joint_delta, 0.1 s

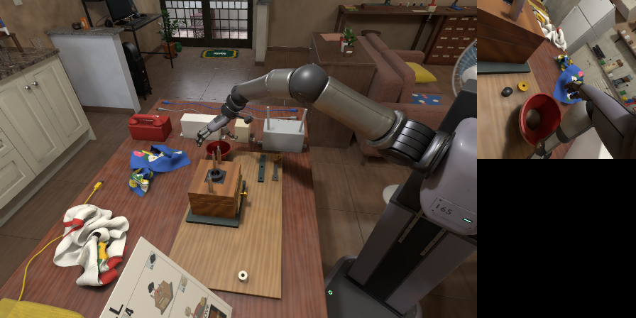R joints 139 48 -79 72 81 -57 -97, 236 -685 945, 0 0 -100, 88 -48 0, 81, tips 12 -31 90, 18 110 90, 3 110 91, -11 105 91. Torso joints 752. Base. Camera 713 -104 1501, -54 -54 -65, -70 72 -1

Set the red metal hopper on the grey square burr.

R499502502499500502498500t500506505i500495504m500495504r500498503 B500500500
